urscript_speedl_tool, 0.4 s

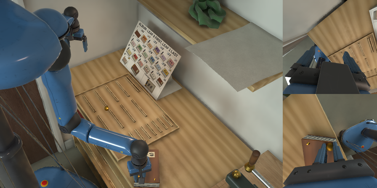R 2 1266 710, 0 100 0, -96 0 -29, 23. L -360 1110 1450, 0 100 0, 98 0 -20, 94. Base. Camera 2136, 1 72 70, 100 -1 0

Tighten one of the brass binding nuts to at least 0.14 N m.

speedl(in_tool([0.000, -0.001, 0.000, -0.01, 0.00, 2.24]), a=5) # right
rq_move(214) # right
speedl(in_tool([0.000, 0.000, 0.000, 0.00, 0.00, 0.00]), a=5) # left
rq_move(0) # left
set_base([0.000, 0.000, 0.000])
